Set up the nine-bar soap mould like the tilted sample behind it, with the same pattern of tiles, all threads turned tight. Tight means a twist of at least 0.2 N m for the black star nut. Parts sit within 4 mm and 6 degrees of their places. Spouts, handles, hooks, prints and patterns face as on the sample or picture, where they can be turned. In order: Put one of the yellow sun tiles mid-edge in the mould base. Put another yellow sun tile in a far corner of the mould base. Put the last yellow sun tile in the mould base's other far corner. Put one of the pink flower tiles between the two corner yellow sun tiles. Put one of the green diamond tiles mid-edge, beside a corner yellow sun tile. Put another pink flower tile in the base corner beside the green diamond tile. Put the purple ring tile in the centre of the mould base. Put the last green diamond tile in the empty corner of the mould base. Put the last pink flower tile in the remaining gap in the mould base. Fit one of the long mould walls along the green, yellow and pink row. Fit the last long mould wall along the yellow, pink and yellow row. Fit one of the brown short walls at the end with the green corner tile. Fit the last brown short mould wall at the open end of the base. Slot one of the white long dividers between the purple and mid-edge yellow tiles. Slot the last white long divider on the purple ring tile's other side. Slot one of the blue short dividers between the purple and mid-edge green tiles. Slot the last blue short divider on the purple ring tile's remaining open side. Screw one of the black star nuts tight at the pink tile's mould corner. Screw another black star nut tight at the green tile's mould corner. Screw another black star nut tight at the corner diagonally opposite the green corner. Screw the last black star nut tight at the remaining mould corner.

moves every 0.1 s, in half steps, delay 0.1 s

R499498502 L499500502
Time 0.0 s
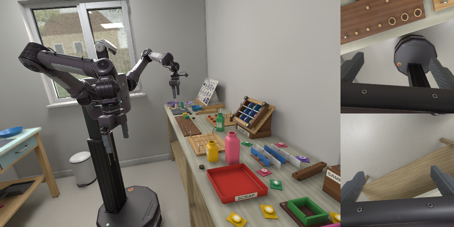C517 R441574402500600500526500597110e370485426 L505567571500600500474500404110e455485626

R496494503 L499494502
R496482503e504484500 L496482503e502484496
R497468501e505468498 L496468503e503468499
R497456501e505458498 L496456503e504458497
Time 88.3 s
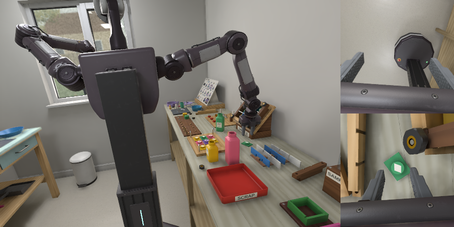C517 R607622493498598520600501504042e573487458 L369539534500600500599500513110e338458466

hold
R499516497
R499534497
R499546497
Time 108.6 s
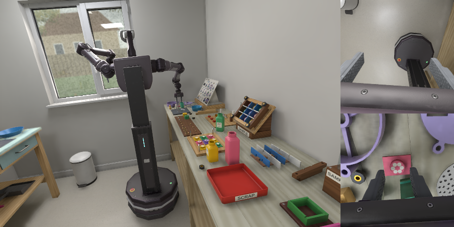C517 R516630760500600500600500508041e521521695 L346540713500600500599500513110e314458644

R499532497500500500500
R499516497
hold
hold
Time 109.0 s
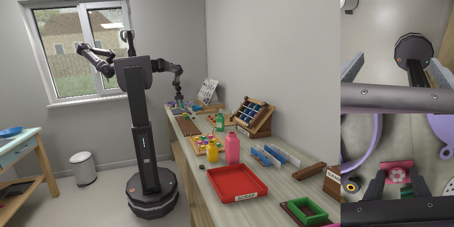C517 R516636760500600500600500508041e517525697 L346540713500600500599500513110e314458644

hold
hold
hold
R497498496500500500482
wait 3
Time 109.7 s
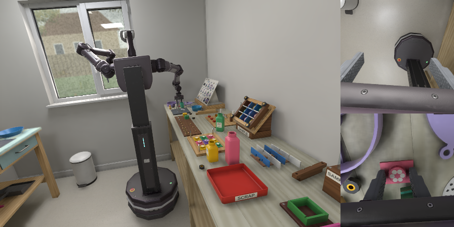C517 R516636760500600500600500508031e518525697 L346540713500600500599500513110e314458644

hold
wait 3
R499474497
R499446497
R501414498
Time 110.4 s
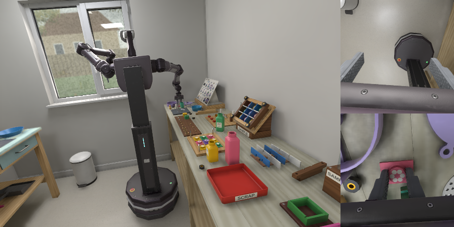C517 R516634760500600500600500508028e519524696 L346540713500600500599500513110e314458644

R500390496
R497376496
R497372496
R499376497e511440492
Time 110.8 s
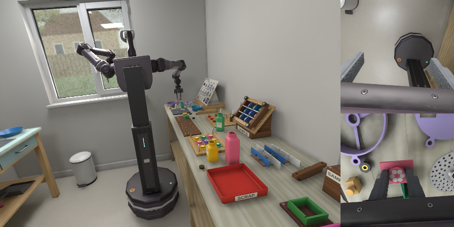C517 R516612760500600500600500508028e527513692 L346539712500600500599500513110e314458644

R499388497e502438496
R499414497e496450500
R499444497e491468504
R499474497e490484506
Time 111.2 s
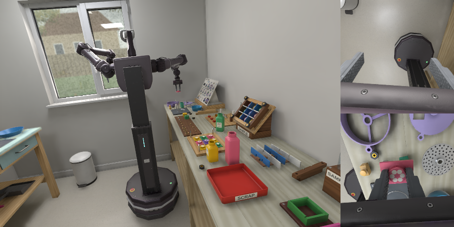C517 R516589760500600500600500508028e529500689 L346539713500600500599500513110e314458644

R499490497
hold
hold
hold
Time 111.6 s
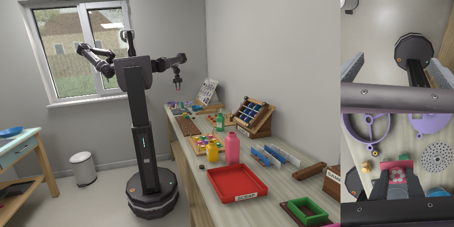C517 R516585760500600500600500508028e529498689 L346540713500600500599500513110e314458644

B500500494
B499500484
B497499472
B496499461
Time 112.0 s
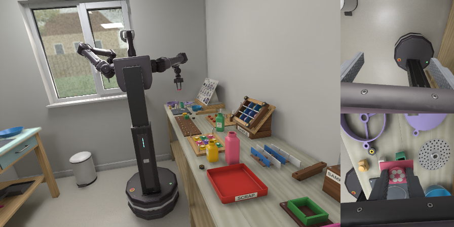C517 R520585757500600500600500505028e531498687 L349540715500600500600500510110e315458646

B496498451
B495498443
B495498436
B494499430
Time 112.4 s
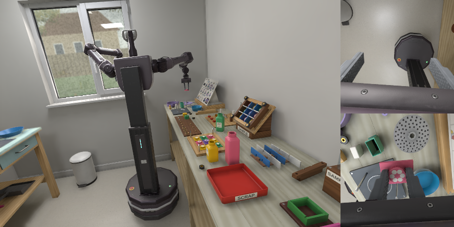C517 R543585738500600500599500489028e541498669 L367539723500600500600500494110e322458660

B494498426
B493498423
R497498496 B493498423
B493498424
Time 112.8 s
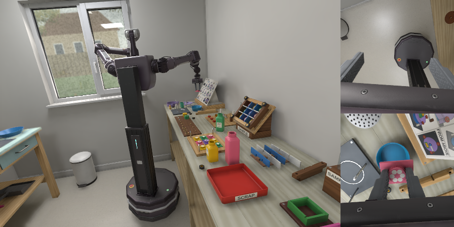C517 R570585704500600500594500467028e552498638 L395540730500600500596500471110e336458678

B494498427
B494499431
B495499438
B496498446
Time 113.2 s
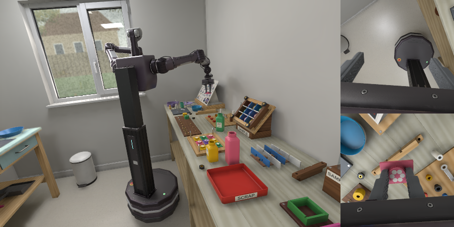C517 R588586667500600500585500447028e556498606 L423539731500600500587500451110e355458694

B496498455
B497499465
B498500476
B499500488
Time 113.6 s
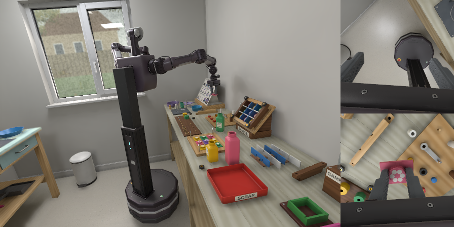C517 R595586644500600500577500437028e555498586 L440539728500600500580500440110e368458701

hold
hold
hold
hold
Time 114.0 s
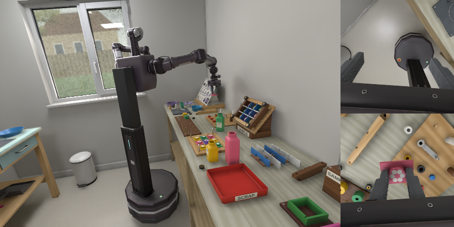C517 R595585643500600500577500436028e554498583 L440540728500600500580500440110e370458702

hold
R497520496
R494544495
R487572485
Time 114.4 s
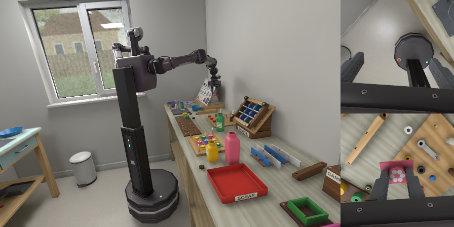C517 R595589642500600500577500436028e555499583 L441539728500600500580500439110e370458702

R480590472500502500500
R466592447501506498500
R453578425501508498500
R444550407502512501500
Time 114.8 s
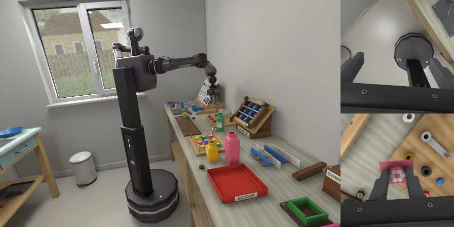C517 R589608634500600499575499434028e555506578 L441540729500600500580500439110e370458702

R439526398502514501500
R438510391500514500500
R439502389500514500500
R444498389500516500500
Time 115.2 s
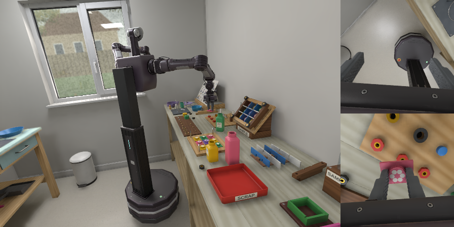C517 R577614611500600500568500426028e550509555 L441539728500600500580500439110e370458702

R448496389499518502500
R450498386499518502500e425512404
R452498382500518500500e412518407
R455498384500520500500
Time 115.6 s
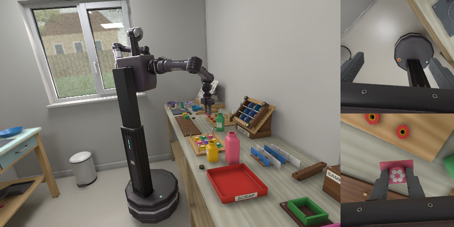C517 R566614586500600500557500418028e536511531 L441540728500600500580500439110e370458702

R459498381498520499500
R462498378498518499500e403500443
R466498380500518500500e402496451
R469498379500520500500e407490462
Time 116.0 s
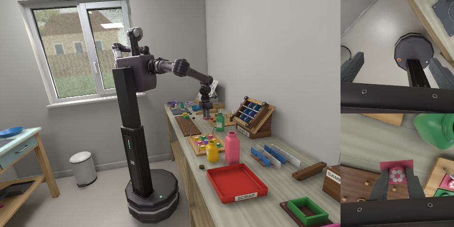C517 R558613560500600500545500410028e513512514 L441540728500600500580500439110e371458702

R473498379500520500500e418484472
R477500377500518500500e430486483 Le502504501
R478498377499516502500e440488490
R481498377498516499500e462464495
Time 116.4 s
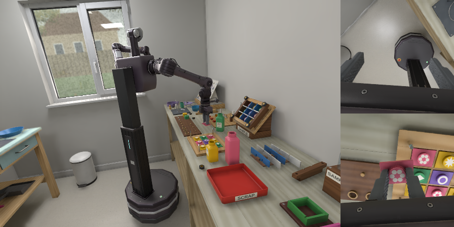C517 R552613533500600500531501405028e494510507 L441539728500600500580500439110e371459702

R485502378498516499500e495436502
R489504378500514500500e514436507
R493510380500514500500e515468505
R495526390498512499500e517508502
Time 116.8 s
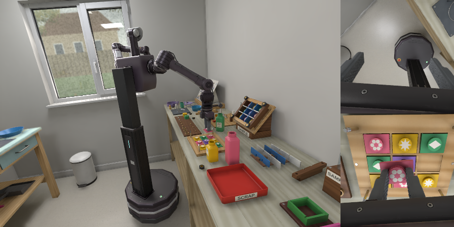C517 R550614506499600500520500402028e491499507 L441540728500600500580500439110e371459702

R495540406498508499500e520526501
R497544443e520534501
R498536477e515528501
R498520495e509512500
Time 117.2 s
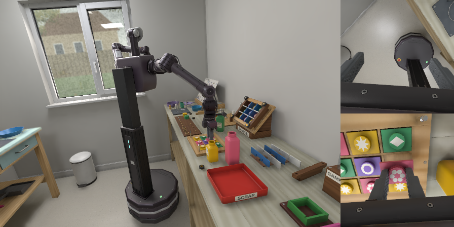C517 R550623489500600500515500401028e495503508 L441539728500600500580500439110e371459702

hold
hold
hold
R496506498502502501500
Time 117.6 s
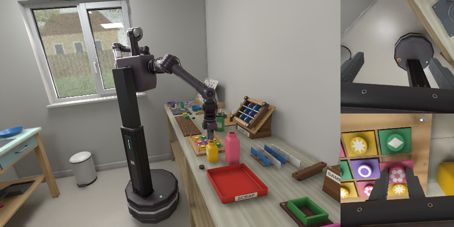C517 R550625489500600499515499401028e497505508 L441540728500600500580500439110e371458702

R495514497
R496520500500502500500
R497522501
R497524501
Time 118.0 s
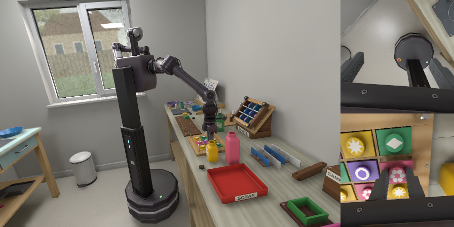C517 R549629489499600500514500401028e498507508 L441539728500600500580500439110e371458702

R497522501
R496512498
R496502498
hold
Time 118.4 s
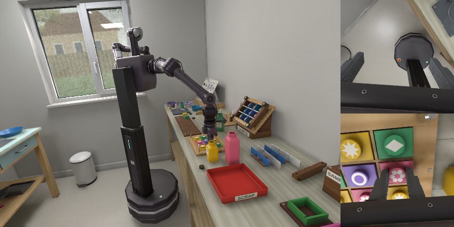C517 R549632489499600500514500401028e499510509 L441540728500600500580500439110e371458702

hold
R498498499
R496496498
R496494498
R496496500
R496502500
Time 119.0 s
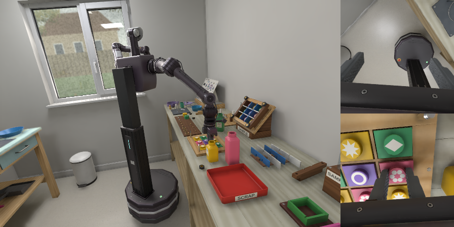C517 R549632489499600500514500401028e499509509 L441539728500600500580500439110e371458702

R496506500
hold
hold
R497500501501500498514
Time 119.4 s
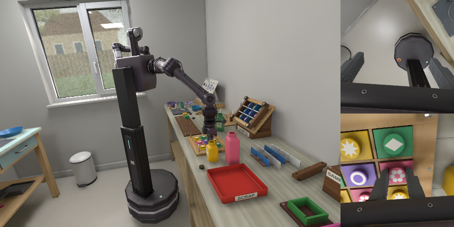C517 R549633489499600500514500401028e499510509 L441539728500600500580500439110e371458702

hold
R498498499
hold
hold
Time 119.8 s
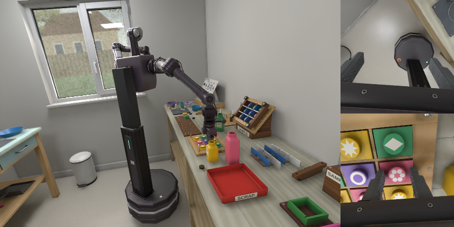C517 R549633489500600500514500401042e499510508 L441540728500600500580500439110e371458702

R497498501
hold
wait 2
R498478499
R502454501500498500494
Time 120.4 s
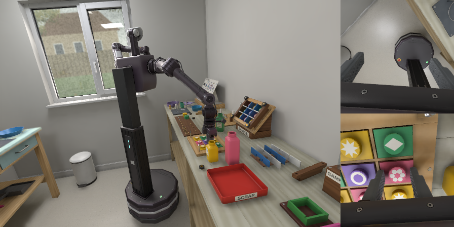C517 R549632489500600500514500401042e499510508 L441539728500600500580500439110e371458702

R513432506500490500500e489460499
R529420514500476500500e503454504 Le503498499
R549432522500454500500e534458512
R566458529502436501500e557470520
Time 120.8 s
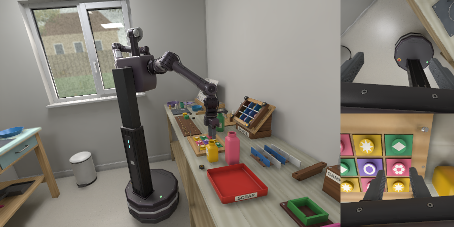C517 R554617491500600500527500404036e497501508 L441539728500600500580500439110e371459702

R570482530502428501500e566488524
R569492528500426500500e563490527
R565496526500426500500e565498530
R563498527500428500500
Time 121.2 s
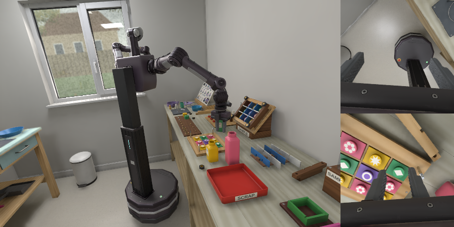C517 R569613498499600500573501432036e510497513 L441540728500600500580500439110e371458702

R562500529501432498500
R560504528501438498500
R549508522500454500500
R533512514500472500500
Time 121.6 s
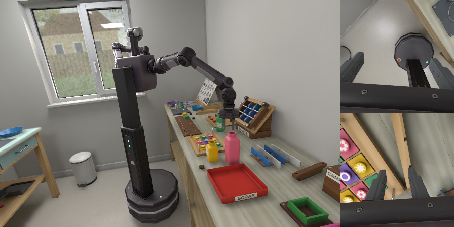C517 R583614504499600500597501475036e524498521 L441540728500600500580500439110e371458702

R517506506
R503500499
hold
hold
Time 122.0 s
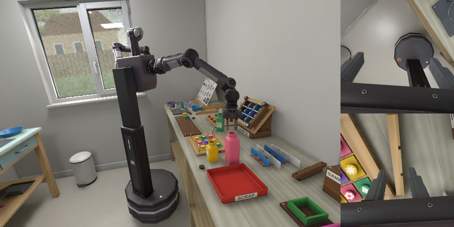C517 R587616505499600500598501483036e528500524 L441539728500600500580500439110e370458702

R496518500499498497500
R497540501
R497560501
R498568499
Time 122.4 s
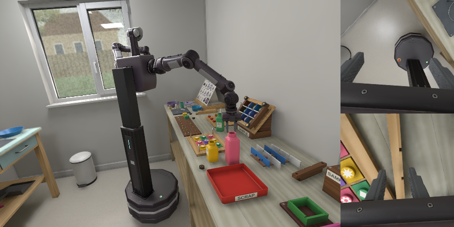C517 R587622505500600500599500483036e530502525 L441539728500600500580500439110e371458702

R498556499
R496534498
R496514500
R496502500
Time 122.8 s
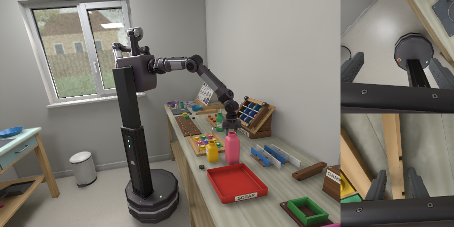C517 R587633505500600500599500483036e535508531 L441539728500600500580500439110e370458702

hold
hold
R498498499500500500474
hold
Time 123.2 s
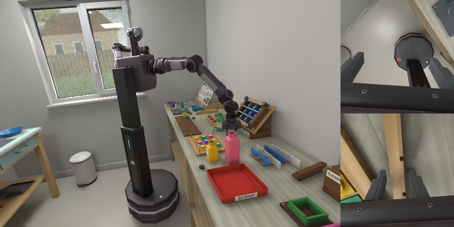C517 R587633505500600500599500483036e536509531 L441539728500600500580500439110e370458702

hold
hold
hold
hold
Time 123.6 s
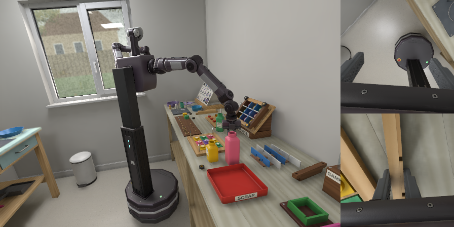C517 R587633505500600500599500483020e536509531 L441539728500600500580500439110e371458702

hold
hold
R498476499
R497450501
R494416499500504500500e469450473
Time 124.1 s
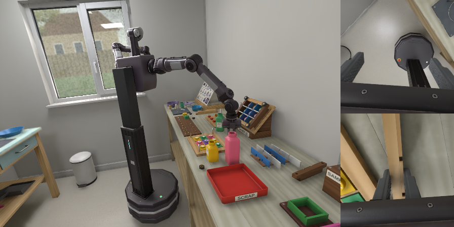C517 R587630505500600500599500483019e535508530 L441540728500600500580500439110e370458702

R491392500500512500500e458442468
R486386502500530500500e453442470
R482396504502548501500e453452474
R480420504502564501500e460472478
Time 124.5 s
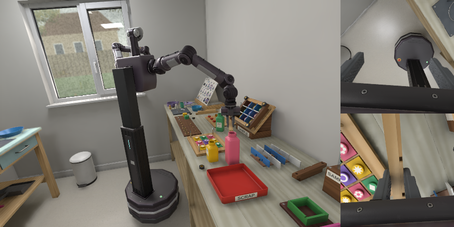C517 R585608505500600500595499468019e525495522 L440539728500600500580500439110e370459702

R480446504500576500500
R480468504500578500500
R481478502500578500500
R479486501500578500500
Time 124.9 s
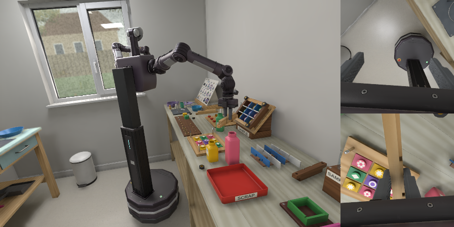C517 R581597506500600500563500422019e516491518 L441539728500600500580500439110e371458702

R479490503501578498500e475516483
R479492501500576500500e477520484
R481494502500576500500
R481498502500578500500
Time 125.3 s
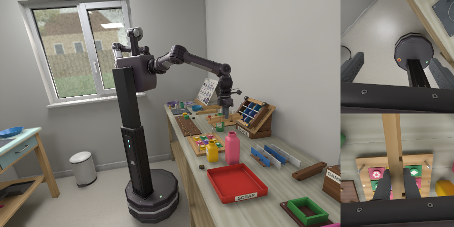C517 R577595506500600500509500400019e511493514 L441539728500600500580500439110e371458702

R481500502500578500500
R483502503500578500500
R481504502500578500500e483528489
R481506502500578500500e480518490
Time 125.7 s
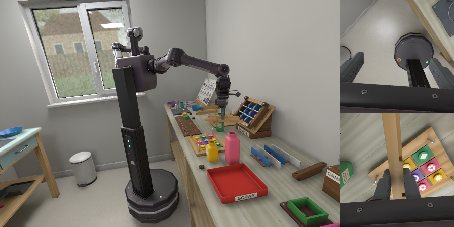C517 R574596507500600500452500413019e506496512 L441539728500600500580500439110e371458702

R479508501500578500500e485502495
R479516503500578500500
R479526503500576500500
R480544504500566500500
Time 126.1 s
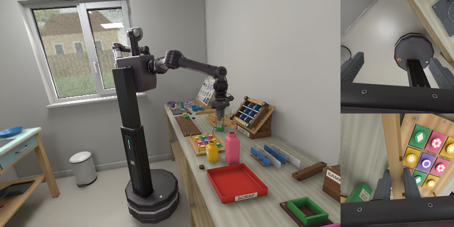C517 R570599507500600500411500455019e503500510 L441540728500600500580500439110e371458702

R481558502500552500500
R487556500500530500500
R494542499500512500500e504526500 Le502498501
R497522501e504518500
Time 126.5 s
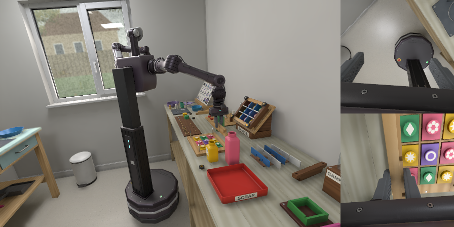C517 R567611507499600500401499485019e502506509 L441539728500600500580500439110e371458702

hold
R496496500498500499500
R496496500
hold
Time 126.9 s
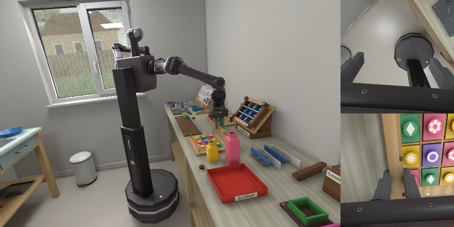C517 R567613508500600499401499486019e502508509 L441539728500600500580500439110e371459702

hold
R498502499501500498500
R498504499
R497504501
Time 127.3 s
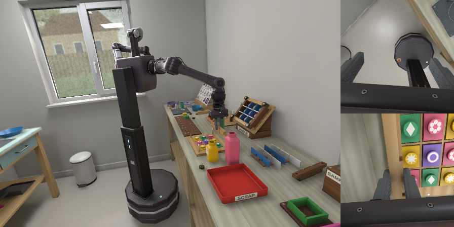C517 R567614507500600500401500486019e502508509 L441539728500600500580500439110e371459702

R497506501
R497508501
R498510499
R496508498
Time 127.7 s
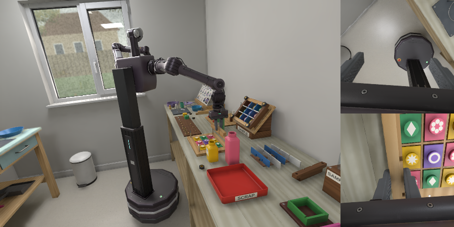C517 R567616508500600500401500486019e502509509 L441539728500600500580500439110e371459702

R496508498
R498508499
R497508501
R497508501
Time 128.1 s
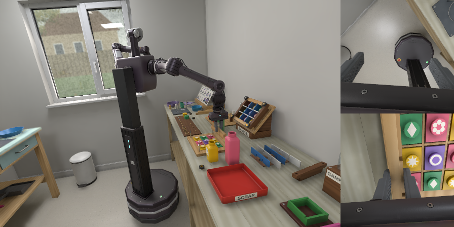C517 R567618507500600500401500486019e503510510 L441539728500600500580500439110e371459702

R497508501
R497508501
R496508498
R496508498
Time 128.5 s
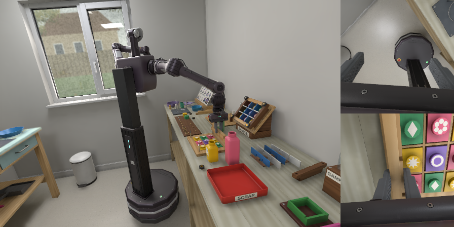C517 R567620508500600500401500486019e504511510 L441539728500600500580500439110e371459702

R498508499
R498510499
R497510501
R497508501
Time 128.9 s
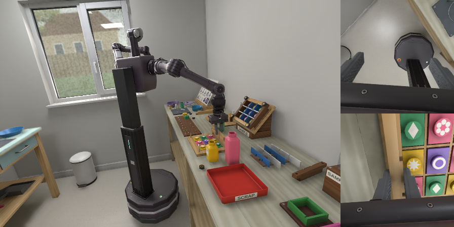C517 R567623507500600500401500486019e505511510 L441539728500600500580500439110e371459702

R496508498
R496508498
R497508501
R497508501
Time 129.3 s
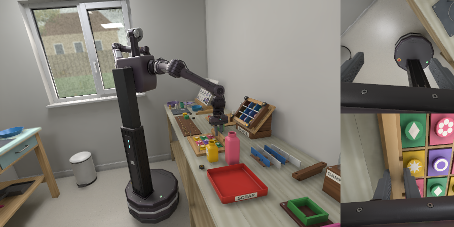C517 R567625507500600500401500486019e506512511 L441539728500600500580500439110e371459702

R500508500
R500508500
R498508499
R498508499
